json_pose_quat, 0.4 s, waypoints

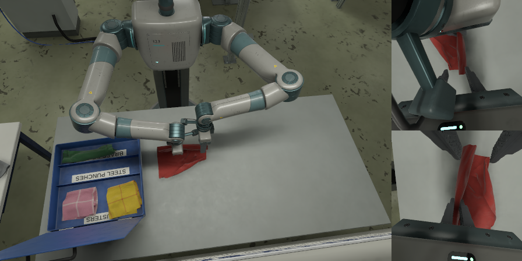R 505 -3 925, -17 0 -99, 99 0 -17, 16. L 528 117 980, 9 1 -100, -100 0 -9, 53. Base. Camera 980 -5 2045, -45 8 -89, 11 99 4
{"right": {"position": [0.505, -0.003, 0.925], "rotation": [0.062, -0.704, -0.705, 0.059], "gripper": 0.016}, "left": {"position": [0.528, 0.117, 0.980], "rotation": [0.036, -0.708, 0.705, -0.031], "gripper": 0.053}, "base": [0.000, 0.000, 0.000]}

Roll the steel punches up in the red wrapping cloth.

{"right": {"position": [0.504, -0.002, 0.929], "rotation": [0.182, -0.683, -0.685, 0.176], "gripper": 0.008}, "left": {"position": [0.523, 0.114, 0.980], "rotation": [0.126, -0.698, 0.695, -0.122]}}
